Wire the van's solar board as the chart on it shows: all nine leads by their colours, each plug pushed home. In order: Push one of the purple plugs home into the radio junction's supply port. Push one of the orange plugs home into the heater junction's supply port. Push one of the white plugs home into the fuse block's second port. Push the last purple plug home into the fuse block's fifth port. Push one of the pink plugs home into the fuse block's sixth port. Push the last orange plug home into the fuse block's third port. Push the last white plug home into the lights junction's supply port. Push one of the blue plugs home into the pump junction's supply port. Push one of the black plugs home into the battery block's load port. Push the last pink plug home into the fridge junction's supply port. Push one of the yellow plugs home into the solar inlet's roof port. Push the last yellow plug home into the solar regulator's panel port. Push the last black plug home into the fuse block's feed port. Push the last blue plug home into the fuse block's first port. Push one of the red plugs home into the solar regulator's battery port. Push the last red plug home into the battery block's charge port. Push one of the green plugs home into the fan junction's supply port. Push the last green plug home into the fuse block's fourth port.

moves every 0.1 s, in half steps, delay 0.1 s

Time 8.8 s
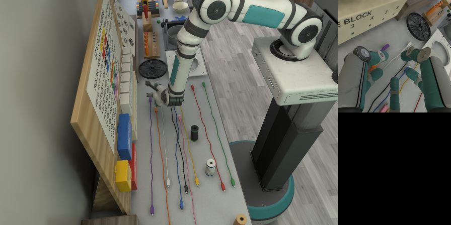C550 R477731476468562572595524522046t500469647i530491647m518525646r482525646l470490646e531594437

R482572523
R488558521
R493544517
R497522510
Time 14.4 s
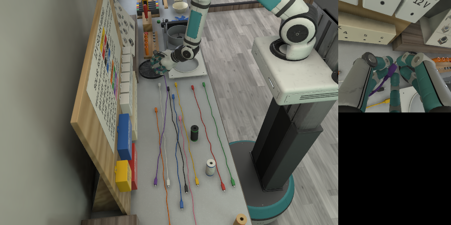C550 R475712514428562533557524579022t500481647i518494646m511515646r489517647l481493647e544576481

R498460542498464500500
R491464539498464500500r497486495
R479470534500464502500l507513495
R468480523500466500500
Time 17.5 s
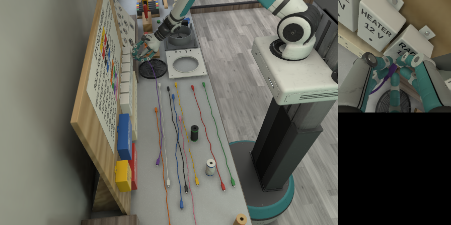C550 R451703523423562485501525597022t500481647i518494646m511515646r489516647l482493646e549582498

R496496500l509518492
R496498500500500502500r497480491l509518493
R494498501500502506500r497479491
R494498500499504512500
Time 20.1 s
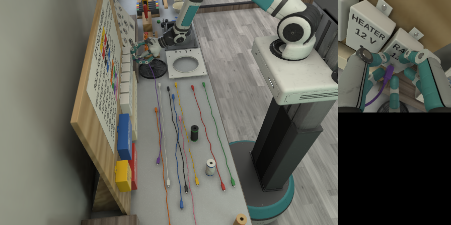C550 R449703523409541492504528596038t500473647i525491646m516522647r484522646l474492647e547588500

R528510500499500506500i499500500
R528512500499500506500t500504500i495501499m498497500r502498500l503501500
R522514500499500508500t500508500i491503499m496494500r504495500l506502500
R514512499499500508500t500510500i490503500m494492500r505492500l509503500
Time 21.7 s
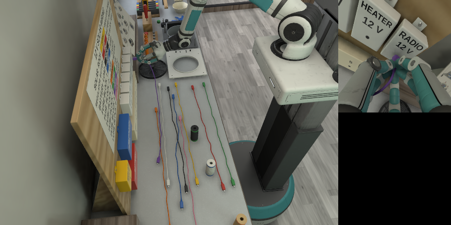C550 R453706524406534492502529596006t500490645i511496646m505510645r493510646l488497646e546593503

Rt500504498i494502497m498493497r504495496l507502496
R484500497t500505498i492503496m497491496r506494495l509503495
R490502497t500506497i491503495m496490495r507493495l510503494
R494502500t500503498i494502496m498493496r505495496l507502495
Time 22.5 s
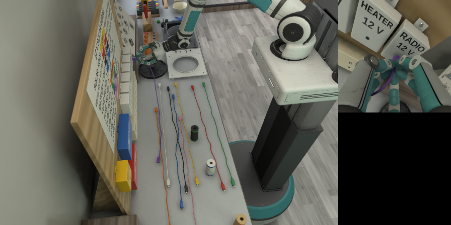C550 R452707524406534492502529596013t500484645i514495645m507512644r491512645l486495644e546593503

R516482499501500494500t500491501i509497501m506508501l491497501
R522468500501500492500
R524454500501500490500
R520458502501500492500
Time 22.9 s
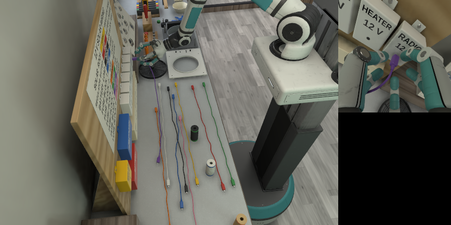C550 R455704524408537492503529596045t500469647i529490646m518525646r482524646l471491646e548588502

hold
hold
hold
R502496498
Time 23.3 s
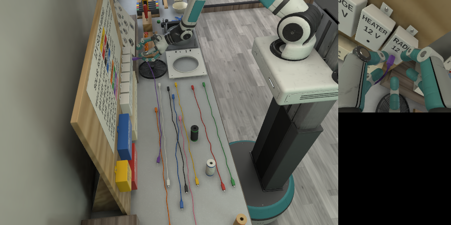C550 R457699524409541492504528596046t500469647i529490646m518525646r482525647l470490646e551582501

R515488493500506500500
R535476487500516498500
R542476473500526496500
R538492459501532494500
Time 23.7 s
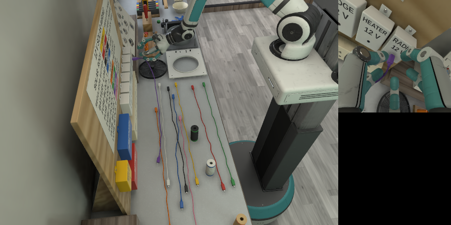C550 R461697523409542497510528595046t500469647i529490646m518525646r482525647l470490646e553578499

R529512446499534492500
R521526442499536494500
R515534439499538494500
R511538437499536494500
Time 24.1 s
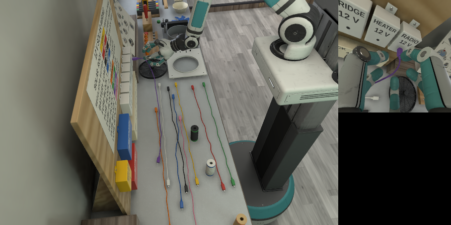C550 R467698513413546520535528589046t500469647i530490646m518525646r482525647l470490646e549573486

R509540437499536494500
R507542436499538494500
R505542436497536494500
R504546434497536494500
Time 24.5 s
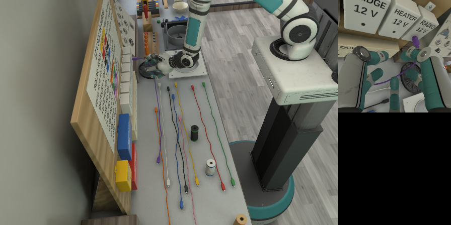C550 R469708500424550542560527575046t500469647i530490646m518525646r482525647l470490646e540577469

R504548434497538494500
R502550434497538494500
R501552438494536496500
R501554440494536496500
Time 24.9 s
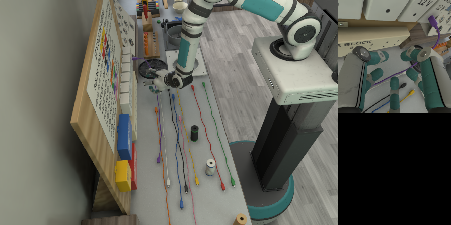C550 R470719486441555559579526555046t500469647i530490646m518525646r482525647l470490646e533586450

R498556448494536496500
R498560456494536498500
R497562468494536498500
R496558482496534498500
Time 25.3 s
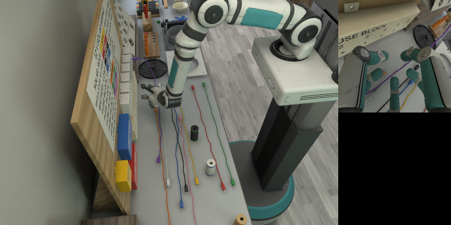C550 R470732474460559571592525530046t500469647i530490646m518525646r482525647l470490646e529599437

R495550494496528498500
R496540500496522500500
R498526504498514500500
hold
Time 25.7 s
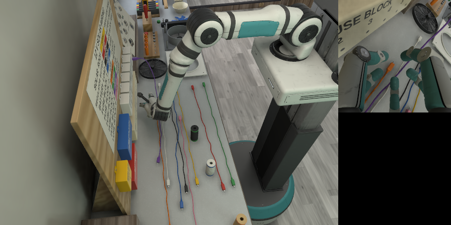C550 R469744471478561576597524509046t500469647i530490646m518525646r482525647l470490646e527614434

R502500502
hold
hold
hold
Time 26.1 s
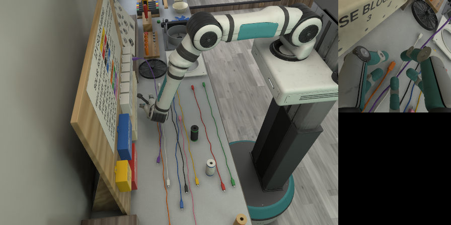C550 R469745471480561576597524506046t500469647i530490646m518525646r482525647l470490646e526616434

hold
R501498506
hold
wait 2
R509520517500510500500
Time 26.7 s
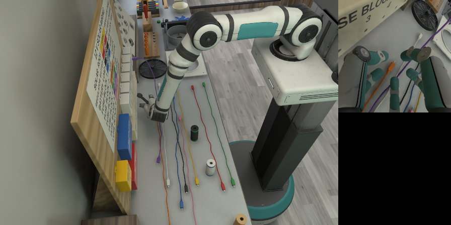C550 R469745472480561576597524507046t500469647i530490646m518525646r482525647l470490646e526615434

R513542533500518500500
R515552537500520500500
R513550533500518502500
R508544525
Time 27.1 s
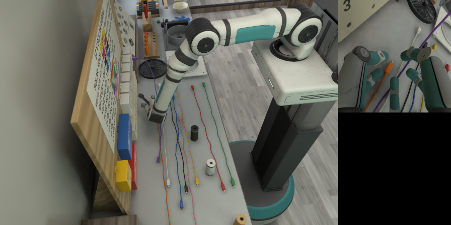C550 R471753477488561578597524496046t500469647i530490646m518525646r482525647l470490646e525624437

R503532516t500502500i499501500m499499500r501499500l501500500
R501516508t500505500i496502500m498496500r503496500l504501500
R504508504498500500500
Rt500505500i495501500m497496500r500496501l504502500
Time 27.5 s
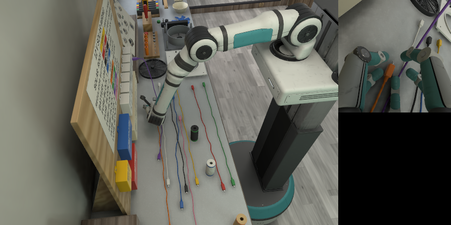C550 R472760480491561578597525492041t500471647i529491646m518524646r486523646l472490646e525632439

R502504504t500505500i495501500m497497500r500496501l504502500
R502504504t500505500i495501500m497497500r500496501l504502500
R502504504t500505500i495502500m497496500r501496500l504502500
R502504502t500505500i495502500m497496500r498500500l499501500
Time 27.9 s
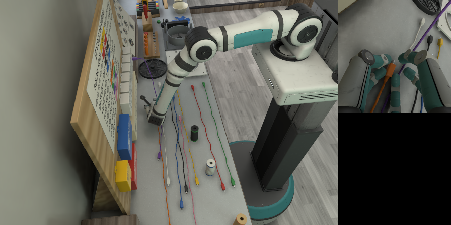C550 R472761481491562578597524491029t500477647i523492647m515520646r489518646l478492646e525632440

Rt500505500i495502500m497496500
Rt500505500i495502500m497496500r496501501
R502498504t500501499i498501499m499499499r498499500l500502500
R502494502t500498500i501500500m500499500r497498502l503503501
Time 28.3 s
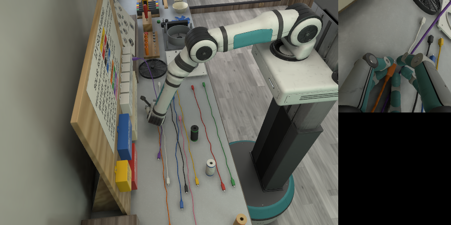C550 R472761481491562578597524491021t500483647i518495647m511516647r491517645l479492646e525633440

R502488500
R502476494l505504500
R503464484r498497500l505504499
R504450472l505504499
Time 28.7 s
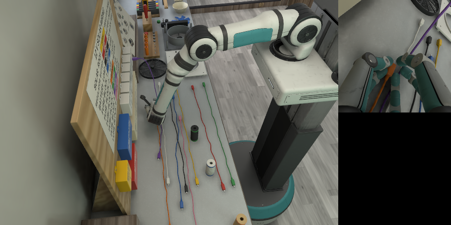C550 R472759480491562578597524492022t500482647i518495647m511515647r489518648l480492648e525630439

R505442466r498495499l505504498
R505436464l505505498
R505438466r498494498
R504460480l504505497
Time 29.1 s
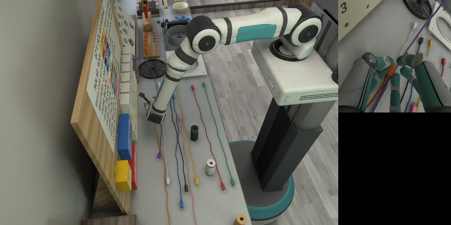C550 R472747473491562578597525492023t500482647i518495647m511515647r489518648l482492648e526618434

R502486496r498493498
R502498502r498493498l504506497
Rl503506497
Rr498492498
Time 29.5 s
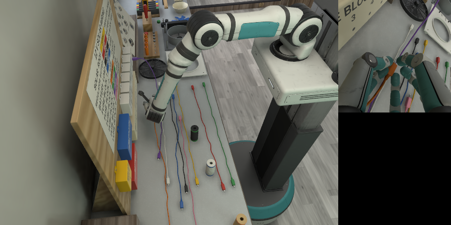C550 R473742470491562578597524492023t500482647i518495647m511515647r489518648l482492647e527614433

R502494502500498500500r498492497l503507496
R501476506500488500500
R503458510500478500500r498491497
R506448519500470500500l504508497
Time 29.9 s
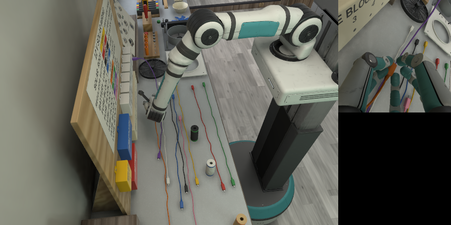C550 R472740470488562578597524496022t500482647i518495647m511515647r489517647l482492646e527611433

R506446527500466500500
R505450533500464500500r498491497l504509497
R507456537500464500500l505509497
R507460539500464500500
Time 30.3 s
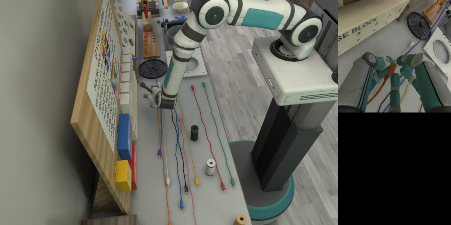C550 R473728475469562572595524520022t500482647i518495647m511515647r489517647l481492646e530595437

R507462541500464500500r498490497l505509497
R508464543500464502500l505510497
R508466543500464502500
R507466541500464500500r498489497
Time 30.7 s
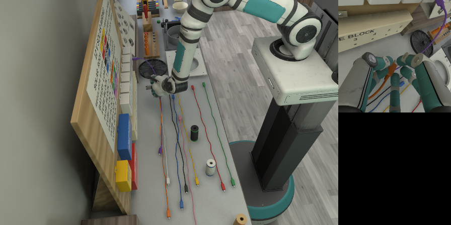C550 R473720483450562561586524546022t500481647i518495647m511515647r489517647l481493647e534584448

R505466541500464500500l506510496
R505466541500464500500r498489496l506511496
R502468542500464500500
R500466544500464500500r498488496
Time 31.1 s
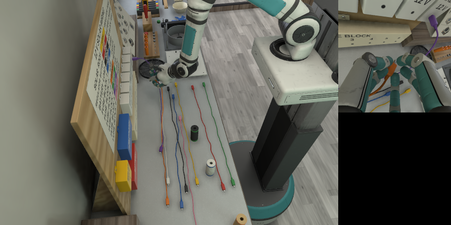C550 R474713492436562545570524567022t500481647i518495647m511515647r489517647l481493647e540576461

R498466544500464502500
R495466542498462502500r498488496l507512495
R491470541498462500500
R481474537500464500500
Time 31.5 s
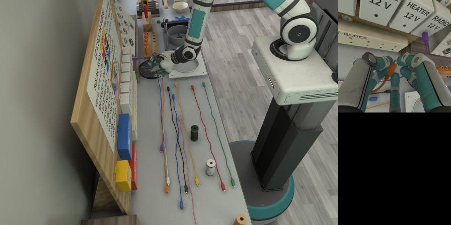C550 R473706500425561525549525584022t500481647i518495647m511515647r489517647l481493647e547570475

R471482530500464500500
R464490521500466500500r497487495
R465496513500468500500
R467500507500474500500l507513494
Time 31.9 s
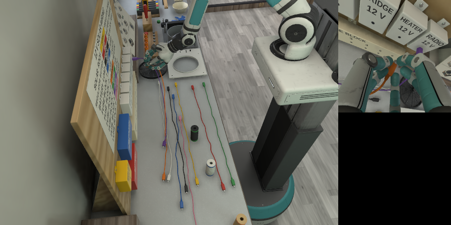C550 R467702507421562505525524594022t500481647i518495647m511515647r489517647l481493647e551570485

R474502504500480500500r497487495
R486500499l508513494
hold
R502496498r497486495
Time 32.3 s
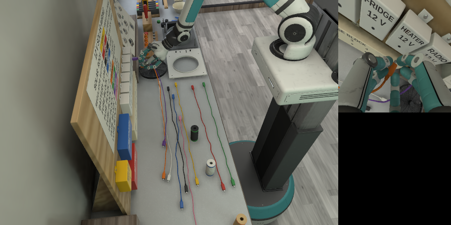C550 R461703507422562493511524596022t500481647i518495647m511515647r489516647l481493647e550573489

Rl508514494
hold
hold
R502498496r496486495l508514493
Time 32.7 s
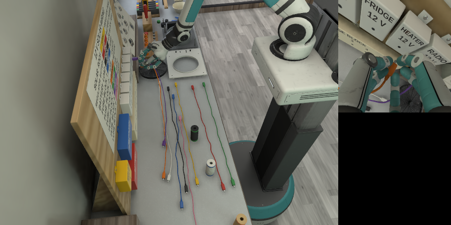C550 R461703507422562493511524596022t500481647i518495647m511515647r489516646l481493647e550573489

Rr496485495
Rl508515493
R502498498
hold
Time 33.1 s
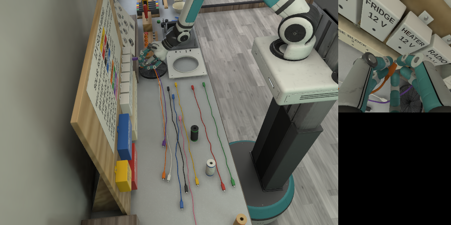C550 R461703507422562493511524596022t500481647i518495647m511515647r489516647l482493647e550573488

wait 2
Rr496484495
R496498500500496500500l508516493
R484498499500492500500
R476500498500492502500
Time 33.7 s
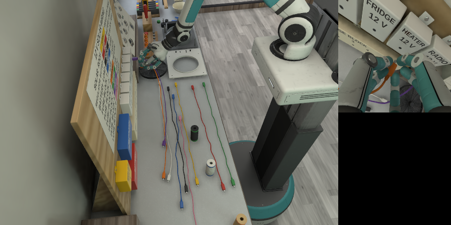C550 R460703507422562492510524596022t500481647i518495647m511515647r489516647l481493647e550573488

R476500496r496483494l509516493
R478498496
R482496497
R488498497l509516492
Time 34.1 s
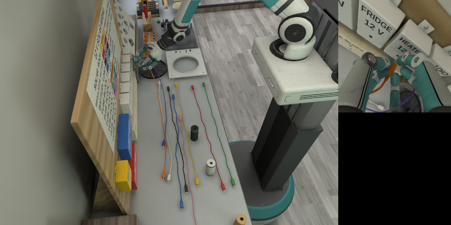C550 R454703506422561490506524597022t500481647i518495647m511515647r489517647l481493647e548576488

R492498499
R492498499r496482494
R494496499r496482493l509516492
R494496499
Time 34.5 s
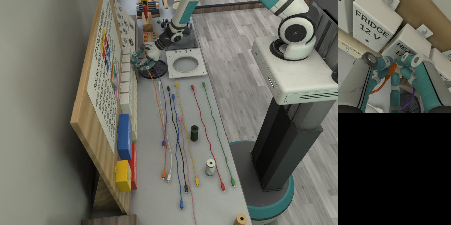C550 R452703506422561490506525597022t500481647i518495647m511515647r489517647l481493647e547577488

R494496500500502504500r496482493l510517492
R494498500499502512500r496482493
R494498498498502522500
R496498498496504528500
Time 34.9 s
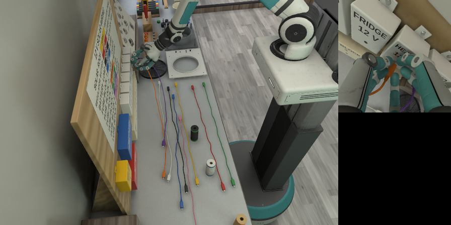C550 R451703506420559490506525597022t500481647i518495647m511515647r489516647l481493647e546578488

R496498500498506530500l511517491
R494496501498504526500r497481493
R492496501499502514500l512517491
hold
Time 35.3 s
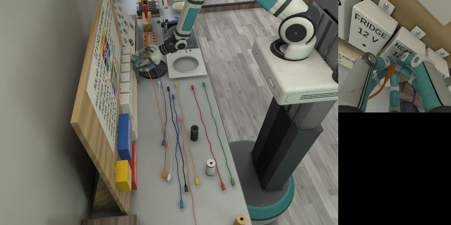C550 R451703506410543491504528596022t500481647i518495647m511515647r488517647l480494647e544583491

R492494499r497480492
Rr498480492l513517491
Rt500503500i497501500m498498500r500493498l504506498
R494498501t500502499i496501499m498497499r502495498l505503498
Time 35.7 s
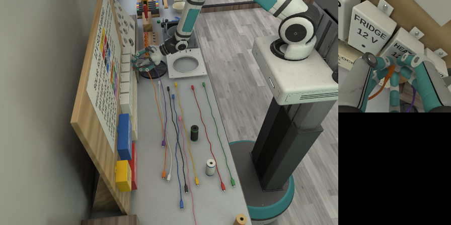C550 R451702506410542492504529596022t500481647i518495647m511515647r488516647l480494647e544583491

R496498502i497500498m498498498
R502500500t500496499i502499499m501502499r500498498l501502498
R506498501t500491501i508497501m505507501r496503500l495500500
R512500501500500504500t500490501i510497501m506509501r495505500l493500500
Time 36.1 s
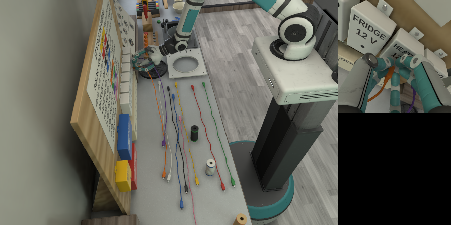C550 R451703506409541492504528596019t500483646i515495645m509513645r489517647l482492647e544583491

R520504500499500506500m505507501r495505500l493500500
R526510500499500506500l494500500
R526512500499500506500t500505500i496501500m498497500r502496500l504502500
R522514498499500508500t500509500i492503500m495493500r505492500l509503500
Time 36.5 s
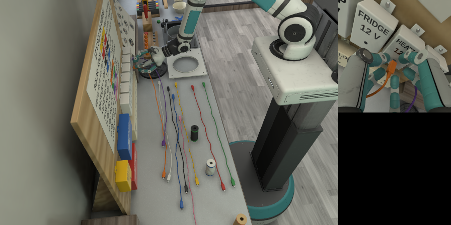C550 R454704506408538492503529596037t500473647i524492646m515521646r484522646l474492646e544585493

R516514499499500508500t500512500i489503500m493491500r507490500l511503500
R508510501t500510500i490503500m493491500r507491500l511503500
R504506500t500504499i495502498m497496498r503496498l505501498
R502504498t500501500i499500500m499499500r501499500l501500500
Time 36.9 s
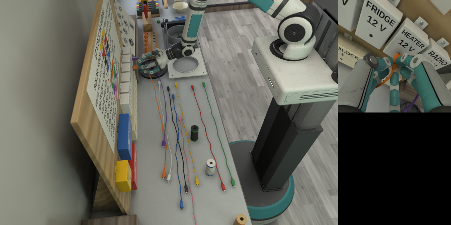C550 R457707506406534491502529596016t500485647i515495647m510513647r490513647l484495647e543589495

R500500498t500502500i498501500m499498500r501498500l502501500
R498496500t500502499i498501499m498497499r502497499l503501499
R494492501t500501500i500500501m500499500r500499500l501500500
R490492501i499500500m500499500r501499500l501500500
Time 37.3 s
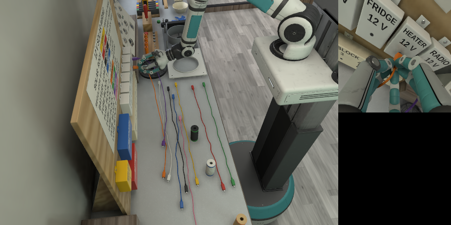C550 R457708506406534491502529596010t500487646i512496646m508511646r492511647l487496647e543589495

R486494499t500503499i495501498m497496498r503496498l505502498
R482494498t500505497i492502496m495494496r505494496l508503496
R478496498i493502496r505494496
R476498498t500505498i493502496m496493496r505493496l508502496
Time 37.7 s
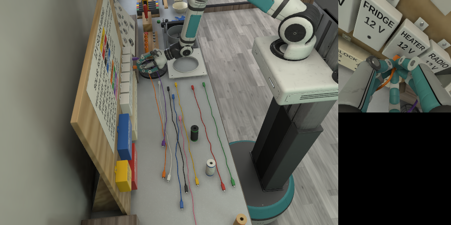C550 R455707506407535491502530596008t500488646i511496646m506511646r492510646l488496646e543589494

R478498498t500506497i492503495m495492495r506493495l509503495
R482498499t500504498i495502496m497494496r504494496l506502496
R484500499
R490500499
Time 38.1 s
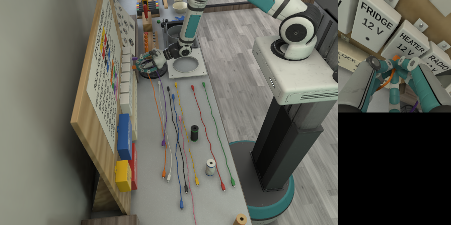C550 R454707506407535491502530595008t500489645i510497645m506510646r493510646l488496646e542589494

R496502500t500503499i496501498m498495497r503496497l505501497
R498502500t500495500i505498500m503502499r498503499l496499499
R500502500t500485501i515495502m509511501r492512501l486496501
R504500500t500485501i518494502m511514502r489515502l483495502
